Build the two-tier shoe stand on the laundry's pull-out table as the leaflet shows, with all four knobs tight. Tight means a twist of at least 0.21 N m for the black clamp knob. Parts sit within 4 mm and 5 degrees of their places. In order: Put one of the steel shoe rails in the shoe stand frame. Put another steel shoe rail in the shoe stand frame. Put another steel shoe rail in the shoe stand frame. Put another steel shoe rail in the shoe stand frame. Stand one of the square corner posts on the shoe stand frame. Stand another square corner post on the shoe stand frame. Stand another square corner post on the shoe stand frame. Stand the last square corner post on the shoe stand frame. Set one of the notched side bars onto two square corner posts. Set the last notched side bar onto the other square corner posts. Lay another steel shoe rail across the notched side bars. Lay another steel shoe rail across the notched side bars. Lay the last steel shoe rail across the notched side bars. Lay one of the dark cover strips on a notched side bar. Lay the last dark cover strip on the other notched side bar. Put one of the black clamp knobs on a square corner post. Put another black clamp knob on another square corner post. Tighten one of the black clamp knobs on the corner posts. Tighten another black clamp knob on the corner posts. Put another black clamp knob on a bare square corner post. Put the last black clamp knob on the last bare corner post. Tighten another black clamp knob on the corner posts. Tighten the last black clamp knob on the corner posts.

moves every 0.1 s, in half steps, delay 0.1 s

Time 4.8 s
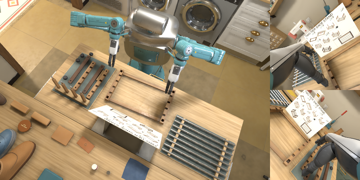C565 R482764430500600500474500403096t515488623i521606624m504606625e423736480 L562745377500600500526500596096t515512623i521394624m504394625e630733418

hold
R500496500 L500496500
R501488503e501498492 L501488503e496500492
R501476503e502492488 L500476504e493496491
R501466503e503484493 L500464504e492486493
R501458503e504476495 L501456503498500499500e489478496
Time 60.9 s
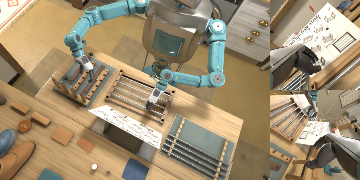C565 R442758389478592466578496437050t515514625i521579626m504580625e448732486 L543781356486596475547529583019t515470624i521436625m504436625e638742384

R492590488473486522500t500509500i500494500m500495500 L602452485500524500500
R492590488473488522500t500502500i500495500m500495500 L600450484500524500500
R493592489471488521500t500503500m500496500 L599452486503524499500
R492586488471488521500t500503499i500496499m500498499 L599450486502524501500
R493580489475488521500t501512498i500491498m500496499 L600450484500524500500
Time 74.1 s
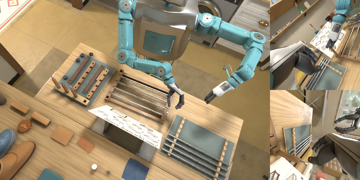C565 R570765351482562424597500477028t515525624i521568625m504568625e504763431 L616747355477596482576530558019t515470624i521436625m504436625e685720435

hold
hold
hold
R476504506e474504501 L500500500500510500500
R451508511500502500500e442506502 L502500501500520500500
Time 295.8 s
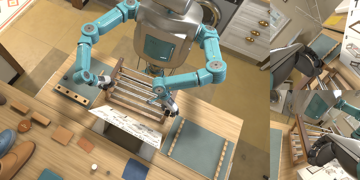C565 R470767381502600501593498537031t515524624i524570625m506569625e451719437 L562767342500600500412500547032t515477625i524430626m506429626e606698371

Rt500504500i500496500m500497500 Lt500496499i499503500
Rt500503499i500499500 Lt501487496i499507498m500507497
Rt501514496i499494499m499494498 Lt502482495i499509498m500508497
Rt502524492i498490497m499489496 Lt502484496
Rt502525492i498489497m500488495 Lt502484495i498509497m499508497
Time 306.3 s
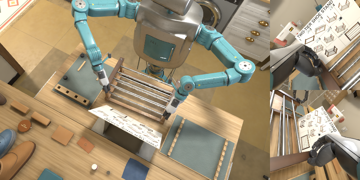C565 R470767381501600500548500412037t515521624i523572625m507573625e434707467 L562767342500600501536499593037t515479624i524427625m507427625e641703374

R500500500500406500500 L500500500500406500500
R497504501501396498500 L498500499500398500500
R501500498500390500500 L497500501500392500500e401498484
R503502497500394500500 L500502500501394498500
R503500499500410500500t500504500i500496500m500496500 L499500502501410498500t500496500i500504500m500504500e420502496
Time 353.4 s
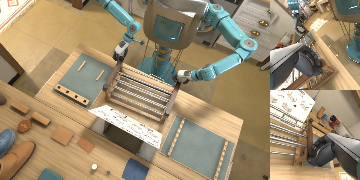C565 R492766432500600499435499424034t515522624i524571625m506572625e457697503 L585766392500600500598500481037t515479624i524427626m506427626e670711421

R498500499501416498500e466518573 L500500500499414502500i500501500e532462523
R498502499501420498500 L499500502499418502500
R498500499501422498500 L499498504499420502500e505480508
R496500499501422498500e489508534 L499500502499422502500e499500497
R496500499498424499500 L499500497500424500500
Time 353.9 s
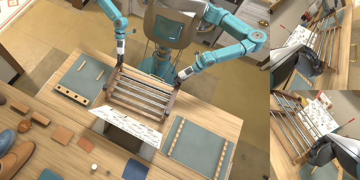C565 R492766433500600500504500400036t515521624i524573625m506572625e451701517 L585766393500600500585500553037t515480624i524428626m506427625e674706424

R497498497498426499500e491528507 L499498497499426502500
R498502499500424500500e489554494 L498500499499424502500
R498500499500420500500 L498498499499418502500
R498500499500414500500e501566464 L498502499500412500500
R501498498500404500500 L498500499500404500500
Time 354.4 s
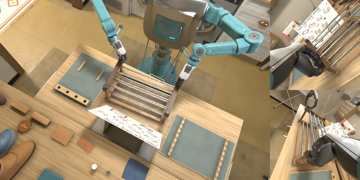C565 R491766432500600500567500426036t515521624i524573625m506572625e450712514 L585765393500600499530501595037t515480624i524428626m506427625e663704419

R500504500500392500500 L498500499500394500500e396486469
R501498498498386499500 L497498501501388498500
R503500499500386500500 L499500502501386498500e388482486
R503504499502390501500 L499504502503390499500e395460501
R501500498501396503500t500501500 L500502500501398498500t500499500i500503500m500501500e408454510
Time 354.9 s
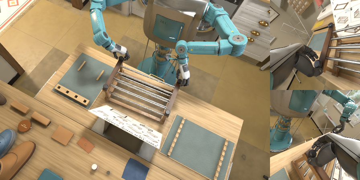C565 R492766432501600500600499503036t515521624i524573625m506572625e456717497 L584766393500600499447501585037t515480624i524428626m506427625e642701414

R500500500501428503500t500505500i500496500m501496500 L500498500500428500500t500495500i500507500m500505500e440466512
R500498500501468503500 L499498502500468500500
R499500502500492504500t500504500i500496500m500496500 L499500502500492500500t500496500m500505500
Rt500503500i500496500m500496500 Lt500496500m500504500
Ri499499500m500499500 L500500500t500494499i499505499m500503499
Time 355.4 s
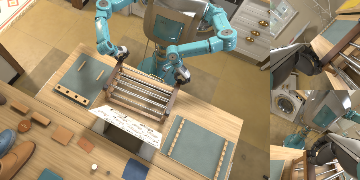C565 R492766432501600501585499553028t515526624i524568625m506568625e465717484 L584766393501600500412501547027t515475624i524434626m506433626e628694416

Rt501513497i499495499m500495498 Lt501487496i499509497m500506497
R500500500500500500500t503524492i498490497m499490496 Lt501489497m500505498
R500500500500512500500t503525491i499489496m499489495 L500500500500512500500t501488497i499509498m500505498
R500498500500546500500i499488497m499488496e473496537 L500498500500548500500i499508499
R499498502500582500500t502522492 L500498500500582500500
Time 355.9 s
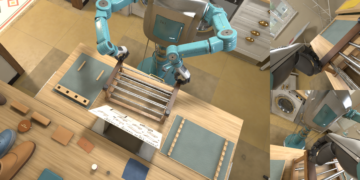C565 R492766432500600501586499550021t515530624i524566625m506566624e464717485 L584766393501600500413501550023t515473624i524436625m506435625e629694416

R499498502500604500500t502520494i498489498m500490497 L500500500500602500500t501489498i499507498m500504499e574482509
R499498502500612500500t502518494i498491497m500491497e447492595 L500500500500610500500t501490498
R498498499497614501500t503515496i498493498m501493498 L500500500500614500500t501491498i499506498m500503499
R500498500498612499500t502511497i499495499m501495499 L500500500500610500500t501492498i499505498m500502499
R500498500498602499500t502508498i499497499m500497499e479472573 L500500500500600500500t500493499i499504499m500501500e594516523
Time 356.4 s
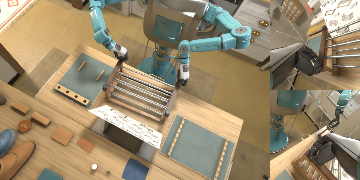C565 R491766432500600501590500456022t514529624i524566625m506566625e451715510 L584766393501600499494501600023t515474624i524436626m506435625e654693419

R499500502498592499500t501507498i499497499m500497499 L500500500500590500500t500494499
R499500502498586499500t501506499i499497499m500497499 L500500500502584501500t500493499
R502500501500582500500t501507498i499496499m500496499 L503502499502582501500t500494499
R502500501500582500500t502512497i499494499m500494498e502468501 L503502499502580501500t500495499i500504499m500501500e542510520
R502500501500578500500 L501502498502578501500t500496499
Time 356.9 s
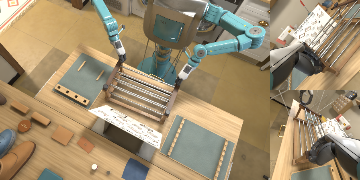C565 R491766432500600500538500407023t514528624i524567625m506566625e449710518 L584766393501600499562500578024t515474624i524436626m506435625e669697423

R500500500498574499500t502513497 L501500498502574501500t500497499i500503499m500500499e518526503
R501498498498574499500t502512497 L501502498502570501500t500498499e515546495
R501498498500576500500t502511497 L501502498500574500500t499497499e504566484
R501500498500582500500t502510497m500495498 L501500498500582500500t500493499i499505499m500502500e492572482
R501500498500588500500t502509498i499495499e533480425 L501500498500588500500t500487497i499507498m500505499e473566475
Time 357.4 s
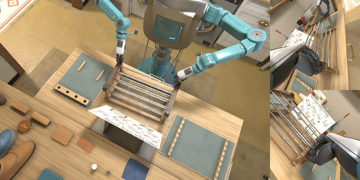C565 R492766433500600499464499407022t515529624i524566625m506566625e453704508 L584766393500600500599500515025t516475624i524436626m506434624e672709423

R501500498500598500500t501508498m500496499 L500500500500598500500t501482496i498509498m500507498
R500500500503608499500e555486405 L500502500500608500500t500485496m500506498
R500500500503614499500i499496499 L500502500500614500500t500488497i498508498m500505498
R503500499502614501500e568482417 L500500500500614500500t499491498i499507498m500503499
R503500499502608501500t502508498e574462429 L500500500500610500500t499494498i499505498m500502499e393498472
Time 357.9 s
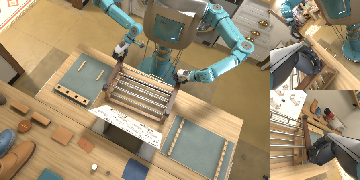C565 R492766432500600499407500464023t514528624i524566625m506566625e463702490 L584766393499600500578501437023t516473624i524436626m506435625e659717415

R502500501502598501500t502506499i499497499m500497499e569456447 L500502500499600497500t499496499i500504499m500501500
R502498501500564500500t501502500i500499500m500499500 L500500500497564497500t500498500i500501500m500501500
R500498500500522500500t500499500i500501500m500501500 L498500499497522497500t501500500i500499500m500500499
R500500500500470500500i500501500m500501500 L501500498499470497500t501500500m500499500
R500500500500428500500t500499500i500502500m500502500e472484534 L501500498499428497500t500501500i499498500m500498500e567496510
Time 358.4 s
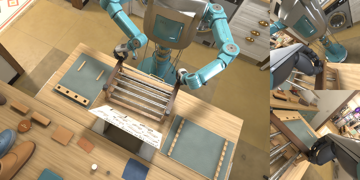C565 R492766432499600500404499527026t514526624i524567625m506567625e474695480 L584766393499600501524501403026t516475624i524435626m506434625e642717412

R502500501500402500500t500498500i500502500m500503500 L503500499499402497500t500502500i499498500m500498500
R501498503500390500500t500495500i500505500m500505500 L503500499500390500500t500505500i500494500m500495500e608490530
R499500502501386498500 L501500498499384502500i500493500m500495500
R499500502501388498500e438506592 L500498500499386502500t499502500
R499500502498398499500m500501500 L500498500499396502500i500498499e573474538
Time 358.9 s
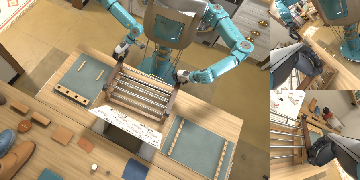C565 R492766432500600500414499448034t514522624i524572625m506572625e464693493 L584766393500600500587500451035t516479624i524428626m506429625e662715417

R499500502498408499500t501499500 L500500500499406502500
R498500499500414500500 L499498502499414502500i500501500
R498500499501418498500 L499500502499418502500
R498500499501422498500 L499500502499420502500
R498500499501424498500e489506534 L499500502502422501500
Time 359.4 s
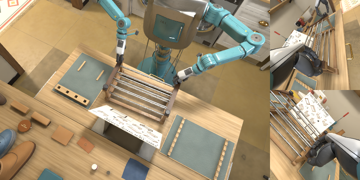C565 R492766433500600500482500402037t515521624i524573625m506573625e453697513 L585766393500600499595500533037t515479624i524427626m506427625e675709424

R496500499501426498500 L498498499500426500500
R497500497498428499500e490532509 L499498497499428502500
R497500497498428499500e487554500 L498498499499426502500
R498502499500422500500 L498500499500422500500
R500500500500418500500 L498500499500418500500
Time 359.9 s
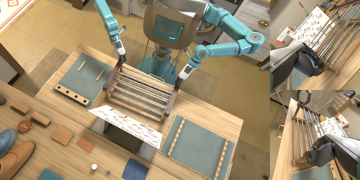C565 R492766432501600500546500411037t515521624i524573625m506573625e450704517 L584766393500600500553500585037t515479624i524427626m506427625e670706422

R501500498500410500500e505570453 L498500499500410500500
R500500500500398500500 L498500499500398500500
R497504501501388498500 L498502499500390500500
R501500498500384500500e544508399 L497502501501386498500e390484480
R503500497499388502500 L499502502501388498500e394452498
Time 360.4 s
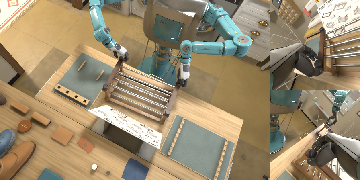C565 R491766432501600501599499487037t515521624i524573625m506573625e455718498 L584766393500600499462500592037t515479624i524427626m506427625e643703413

R503498499499394502500 L499500502501394498500e398442511
R500498500499418502500t500505500i500495500m500495500 L500498500501418498500t500495500i500506500m500505500e427458513
R500500500501456503500 L500498500500456500500
Rt500505500i500495500m500495500 Lt500495500i500506500m500505500
Rt500501500i500499500m500499500 Lt500499500i500501500m500501500
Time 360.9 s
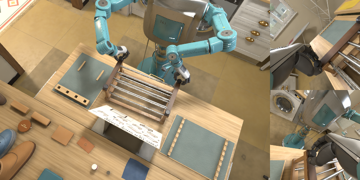C565 R492766432501600501585499553028t515525624i524568625m506568625e465717484 L584766393501600500412501547028t515475624i524433626m506432625e628695415

Rt500507499i499497500m500497499 Lt501492498i500505499m500503499
Rt501517495i498492498m500492497 Lt501482495i499510497m500508497
Rt503527491i498487496m500487495 Lt502475491i498514495m499512495
R500500500500504500500t502522493i499489497m500489496 L500500500500504500500t502478493i498512496m499510496
R500498500500536500500t502520494e479492526 L500500500500536500500t502479494
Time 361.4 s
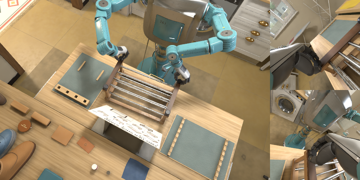C565 R492766432500600501585499553022t515529624i524565625m506566625e465717484 L584766393501600500412501547022t515472624i524435625m506434624e628695415

R499498502499574502500t501518495i498491498m499491497 L500500500500572500500t502481494i498511497
R499500502499598502500t501515496i498493498m499493498 L502500501500598500500t502482495i499510498m500508498e567478508
R499500502500610500500t502512497i499495499m500494499 L502500501500610500500t501484496i499509498m501507498
R497500501500614500500t502509498i499496499m500495499e453486602 L500500500500614500500t501486497i499508498m501506499
R497500501498614499500t502507498i499497499m500496499 L500500500500612500500t500489497i499506498m500504499
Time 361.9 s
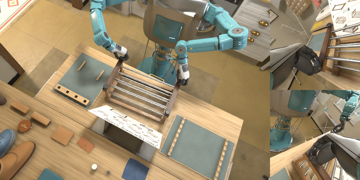C565 R491766432500600501598500481022t514528624i524565625m506566625e455716499 L584766393501600500468501595022t516472624i524435626m506434625e641692417

R500500500498606499500t502505499i499497499m500497499 L500500500500602500500t500492498i499504499m500503499
R500500500498594499500t501504499i500498499 L500502500500592500500t500494498i499503499m500502499e589518525
R500500500498586499500t501506499e492474540 L501502498500584500500t500496499i499503499m500501499
R501500503498584499500t501507498i500497499 L503502499502582501500
R501500503500582500500t501509498i499496500m500496499 L503502499502582501500t500492498i499505499m500503499
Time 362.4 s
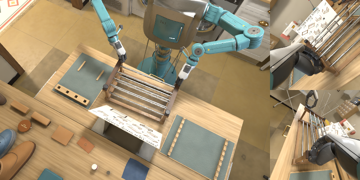C565 R491766433500600500542500409023t515528624i524566625m506566625e449709518 L584766393501600499558500581024t516473624i524435625m506434625e668696423

R502500501501580498500t502510497i499495499m500495498 L503502499502580501500t500487497i499507498m500505499
R503500499501576498500t502511498i499494499m500494498 L501502498502574501500t500484496i499509498m500506498
R501500498498574499500t502509498 L501502498502572501500m500507498e515532499
R500500500499574502500i499495499m500495498 L501502498500572500500t500486496m500506498e507558488
R500500500500580500500t502507498i499496499m500496499e520492441 L501502496500580500500t500488497i499507498m500505499e496574483
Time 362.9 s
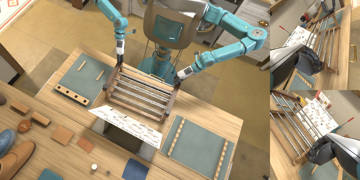C565 R492766433500600499475499403023t515528624i524565625m506566625e451707513 L584766393500600499597500526022t516472624i524435626m506434625e673705424

R503500499500586500500t501506498i499497499m500497499 L501502498500586500500t499490498i499506498m500504499e481568478
R503500499500594500500t501505499 L500502500502594501500t499491498i499505498
R501500498502606501500 L501502498502606501500t499492498m500503499
R503500499502612501500t502509498i499496499m500495498e560490403 L500502500500614500500t499493498i499504499
R503500499502614501500t502511497i499495499e572466412 L500502500500616500500m500502499
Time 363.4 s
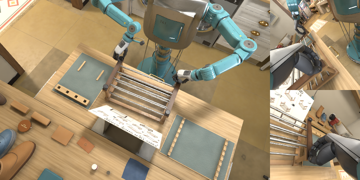C565 R492767432500600499414499449024t515527624i524566625m506566625e458706496 L584766393499600500587501451023t516473624i524435625m506434625e665715418

R502500501502610501500m500494499e579444425 L500502500501612498500t499491498i499505499m500503499
R502500501502604501500t502510498m500495499e578440442 L500502500499604497500t500489498i499506499m500504499
R502498501500576500500t501504499i499497499m500497499e555464463 L498500499499576497500t500495499i499503499m500502499
R500498500500536500500t499500500i500500499m500500499 L500500500499536497500t500501500i500499500m500501500
R500500500500486500500t500499500i500501500m500501500 L500500500499486497500t500502500m500499500
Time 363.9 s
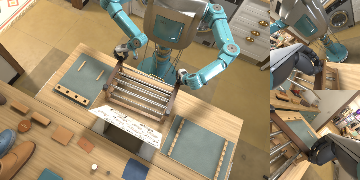C565 R492767432499600500404499530023t515527624i524566625m506566625e475695479 L584766393498600501522502402024t516473624i524434625m506434625e641717412

R500498500500438500500t500499500i500502500m500502500e479482528 L500500500499440497500t500502500i500498500m500498500e555494508
R500498500500408500500t500498500i500502500m500503500 L502502501499406497500t500502500i500498500m500497500
R499500502501392498500t500497500i500503500m500504500 L502500501500392500500t500503500i500497500m500497500e607492528
R499500502501388498500t500495500i500505500m500505500 L500500500500386500500t500504500i500495500m500496500
R499500502498386499500t500496500e436504589 L500498500500384500500
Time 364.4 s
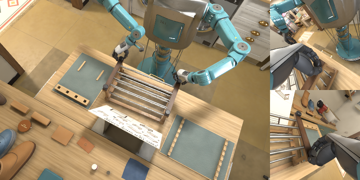C565 R492766432500600500411500454032t515523624i524570625m506571625e465692492 L584766393500600500584500446033t515477624i524430626m506429625e661715416

R499500502498394499500 L500498500499392502500
R500500500500404500500 L500498500499404504500e556468532
R500500500500414500500e462518573 L499500502499412502500
R498500499499418497500 L499500502499418502500
R497498501501420498500 L499498502501420503500
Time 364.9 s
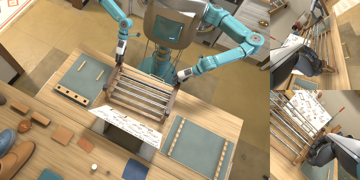C565 R492766432500600499477499403037t515521624i524573625m506573625e454696512 L584766393500600499596500529037t515479624i524427626m506427625e674707424

R497502501501422498500 L499500502501422503500
R497500497501426498500 L498498499500424500500
R497500497500428500500e491524512 L498500499500426500500e475486486
R498500499500428500500e489544502 L499498497499426502500
R498502499498424499500e488562491 L499498497497424501500
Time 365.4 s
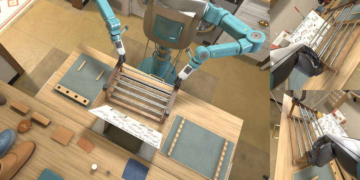C565 R492766433500600501543500410037t515521624i524573625m506573625e451702517 L584766393500600500557500582037t515479624i524427626m506427625e670704422

R498500499498418499500 L498498499500420500500
R498500499500412500500e502564460 L497502501500414500500e423482471
R501500498500402500500 L498502499500402500500
R500504500500392500500 L498502499500390500500e395486473
R501500498500386500500 L498500499500386500500
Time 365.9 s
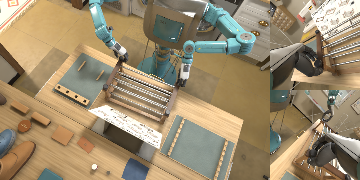C565 R491767432501600501592500461037t515521624i524573625m506573625e451715509 L584766393500600499487501599037t515479624i524427626m506427625e655701417

R503500499500386500500 L499502502501388498500e395486490
R503500499500392500500e557496406 L499502502503392499500e403470502
R501498498499406502500t500504500i500498500m500497500 L499498502501406498500t500496500i500504500m500503500e422468509
R501498498501444503500t500506500i500496500m500495500 L499498502501444498500t500495500i500506500m500504500
R501498498500480504500 L500500500500480500500t500495500m500504500
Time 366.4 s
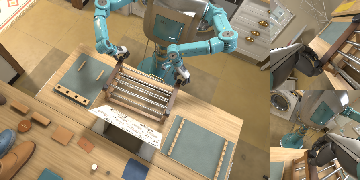C565 R492767432502600501587498550034t515523624i524571625m506571625e463717487 L584766393501600500413501550033t516477624i524429626m506429625e630696415

Rt500504500i500496500m500495500 Lt500496500i500504500m500504500
Rt500499500i500496500 Lm500501500
Rt501506499i499498500m500498499 Lt501486496i499508498m500506498
Rt502518495i499494498m500493497 Lt501480494i498510497m500508497
Rm500494497 Lt501483495i498509497m500507497
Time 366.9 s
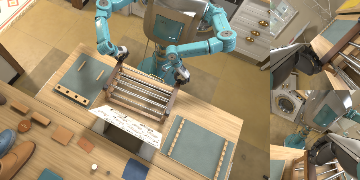C565 R492767432500600501585499553023t516529624i524566625m506566625e465716484 L584766393501600500412501547023t516471624i524434625m506433625e628696415

Li498510498m500508498
Rt501515496i499494499m499493498 Lt501485496m500507498
R499498502t501514496 Lt501486496i499509497
Rt500513496m500494498 Lt501487496i499508497m500506498
Lt501489497i499506498m500504498
R500498500t500511497i499496499m500495498 L501498503t500490498m500504499
Rt500510497
Rt500509498m500496499 L500498500
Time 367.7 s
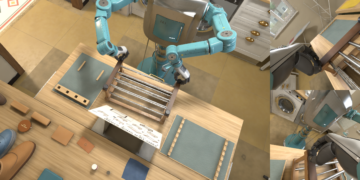C565 R491767432500600501585499553023t515529624i524567625m506567625e465716485 L584766393501600500412501547023t515472624i524435625m506434625e629696415

hold
R500498500500524500500 L500500500500524500500t501490498i499505499m500504499
R500498500500562500500t501511497i499494499m500493498e463496548 L500500500500562500500t501491498m500503499e537484503
R499500502500592500500 L502500501500594500500t501492498
R499500504500608500500t501512497 L502500501500608500500t501493498i499505499e582486509
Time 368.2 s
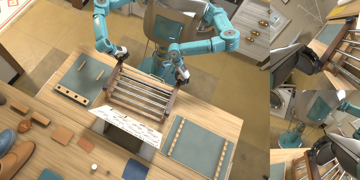C565 R491767432500600501598500517023t514528624i523566625m506566625e458716493 L584766393501600500436501577024t516472624i524434626m506434625e636694416

R499500502500614500500t502513497m500493498 L502500501500612500500i499504499m500502499
R501500503498614499500t502514496i499494498e461482598 L502500501500612500500t500494498e606504519
R502500501498608499500t502512497 L502500501500606500500t499492498i499505499
R502500501498596499500t502511497i500495499m500494498 L502500501500596500500t499490498i499506499m500504499
R502500501498588499500t502510497i500496499e492466544 L501500498500588500500t500486497i499508498m500506498e580518526
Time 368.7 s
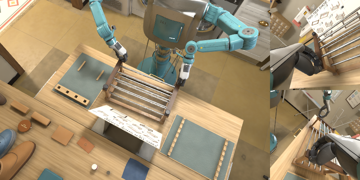C565 R492767432500600500570500429023t514528624i524566625m507566625e450712515 L584766394501600499527501596024t516472624i524434626m506434625e661695420

R501500503500582500500 L501500498502582501500
R501500503501580498500t502510498m499495498 L503500499502578501500t500488497i499507498m500504498
R502500501501578498500e500498500 L503500499502578501500t499491498i499506499m500503499
R502500501500576500500t502511497m500494498 L501500498502576501500t499493498i499505498m500502499
R500500500500574500500 L501500498502572501500t499494499i499504499e515526501
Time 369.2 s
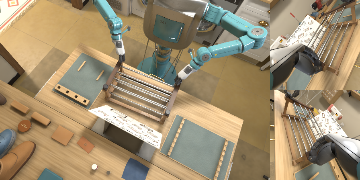C565 R492767433501600500513500401023t514528624i524566625m506566625e449707518 L584766394501600499580500560023t516472624i524434626m506433625e672698425

R500498500499574502500 L501500498502570501500t499496499e507546492
R500498500499578502500 L501500496502576501500t499493498
R503500499500584500500 L501500498499584502500i500505499
R501500498500592500500e535484419 L500500500499592502500e466554472
R501500498502602501500 L500502500500602500500t500491498i499506498m500503499
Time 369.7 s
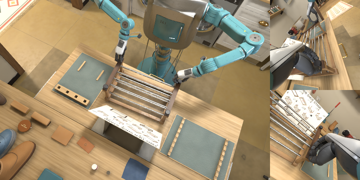C565 R492767432501600498438499421023t514529624i524566625m507566625e455705503 L584766393500600500599500486024t515473624i524434626m506433625e670711421

R501498498502610501500 L501502498500610500500m500504499
R501500498502614501500t503512497i499495499m499493498e564488409 L498500499500614500500t500490498e400514460
R502500501502612501500e575460419 L498500499500614500500t500489498
R502500501502608501500e576450435 L498500499498608499500t500489497i499506499m500504499
R500498500502590501500t502508498i499497499m500496498e563462453 L500500500498590499500t500493498i499504499m500503499
